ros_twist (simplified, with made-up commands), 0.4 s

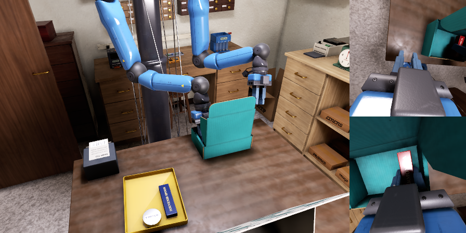R 488 62 907, 37 -3 -93, -7 -100 0, 31. L 436 346 990, 41 -21 -89, -6 -98 21, 22. Base. Camera 1208 -308 1536, -80 26 -54, 34 94 -5

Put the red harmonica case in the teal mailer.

right_twist: {linear: {x: 0.007, y: 0.000, z: -0.060}, angular: {x: 0.00, y: 0.00, z: 0.00}}
right_gripper: {position: 0.046}
left_twist: {linear: {x: 0.000, y: 0.000, z: 0.000}, angular: {x: 0.00, y: 0.00, z: 0.00}}
left_gripper: {position: 0.022}
cmd_vel: {linear: {x: 0.000, y: 0.000}, angular: {z: 0.000}}
